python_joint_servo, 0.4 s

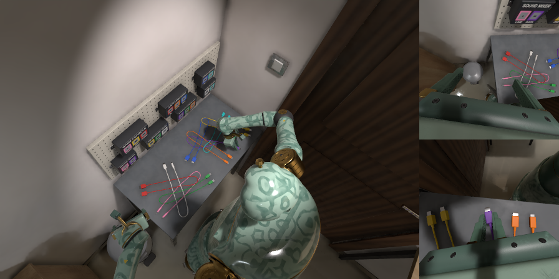R joints 43 64 -69 100 114 -119 -121, 289 -401 839, -48 -13 -87, -27 96 1, 15. L joints 72 72 -69 136 89 -86 69, 425 254 1061, 47 -18 -87, -35 -94 0, 110. Torso joints 379. Base. Camera 166 261 2103, 19 -42 -89, -80 -59 11
right.servo_j([0.757, 1.113, -1.200, 1.739, 1.991, -2.070, -2.104])
right.gripper.move(0.015)
left.servo_j([1.258, 1.264, -1.199, 2.374, 1.559, -1.494, 1.207])
left.gripper.move(0.110)
torso.move(0.379)
base.move(0.000, 0.000, 0.000)

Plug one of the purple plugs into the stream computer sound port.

right.servo_j([1.009, 1.224, -1.209, 1.791, 2.429, -2.188, -1.633])
right.gripper.move(0.000)
left.servo_j([1.258, 1.265, -1.199, 2.375, 1.558, -1.494, 1.207])
